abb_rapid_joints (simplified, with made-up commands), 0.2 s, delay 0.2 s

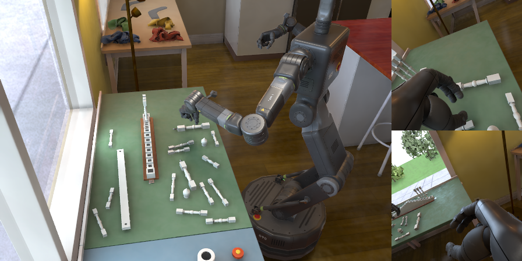R joints 0 52 17 105 111 -76 13, 371 -293 1077, -22 84 -50, 97 25 0, 24, tips 15 27 124, 24 66 125, 6 66 125, -10 40 66, -22 39 59. L joints -5 64 2 103 87 -58 -19, 390 384 933, -7 -19 -98, -89 45 -3, 22, tips 16 -29 124, 23 -66 125, 6 -66 124, -10 -40 65, -22 -39 59. Torso joints 376. Base. Camera -414 1511 1893, 46 -66 -59, -82 -58 0
T_ROB_R: MoveAbsJ [0.3,51.5,16.5,104.9,110.6,-75.5,13.5], v10, fine, tool0;
T_ROB_R: g_MoveTo 24.3;
T_ROB_R: Set_thumb [14.8,27.1,124.2];
T_ROB_R: Set_index [23.7,66.4,125.2];
T_ROB_R: Set_middle [6.3,66.4,125.1];
T_ROB_R: Set_ring [-9.7,40.0,66.0];
T_ROB_R: Set_little [-21.6,39.1,59.2];
T_ROB_L: MoveAbsJ [-5.4,64.3,2.3,102.7,87.4,-58.5,-19.0], v10, fine, tool0;
T_ROB_L: g_MoveTo 22.3;
T_ROB_L: Set_thumb [15.7,-28.6,123.7];
T_ROB_L: Set_index [23.4,-65.5,124.9];
T_ROB_L: Set_middle [5.8,-66.4,124.3];
T_ROB_L: Set_ring [-9.8,-40.2,64.9];
T_ROB_L: Set_little [-21.6,-39.4,58.6];
Set_torso [376.5];
Set_base [0.0,0.0,0.0];

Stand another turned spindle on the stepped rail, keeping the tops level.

T_ROB_R: g_MoveTo 24.4;
T_ROB_R: Set_thumb [15.5,26.5,124.3];
T_ROB_R: Set_index [23.7,66.5,125.2];
T_ROB_R: Set_middle [6.3,66.6,125.2];
T_ROB_R: Set_ring [-9.8,40.0,66.2];
T_ROB_R: Set_little [-21.3,39.1,58.5];
T_ROB_L: MoveAbsJ [-6.8,61.2,-3.8,102.0,71.3,-49.9,-23.6], v200, fine, tool0;
T_ROB_L: g_MoveTo 26.7;
T_ROB_L: Set_thumb [15.2,-26.0,124.5];
T_ROB_L: Set_index [23.7,-67.4,125.3];
T_ROB_L: Set_middle [5.8,-67.7,125.4];
T_ROB_L: Set_ring [-10.2,-40.2,66.2];
T_ROB_L: Set_little [-20.7,-38.6,59.1];
